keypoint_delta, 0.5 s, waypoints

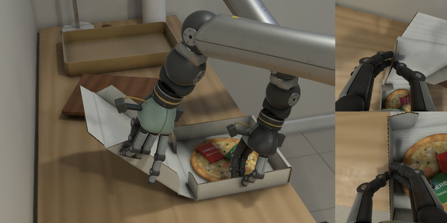R 181 743 807, -33 92 -21, -29 12 95, 0, tips 0 -10 144, 23 6 146, 0 6 146, -23 86 141. L -77 594 737, -46 89 4, -26 -18 95, 0, tips 0 10 144, 23 -4 145, 0 -6 147, -23 -79 145. Base. Camera 791, -1 56 83, 100 1 0

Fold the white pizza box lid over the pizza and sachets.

R499501501501499498501499498t500513493i500492497m500491495r500493504 L588454524501501500501501500t500493497i500501500m500512494r500502501 B500500500
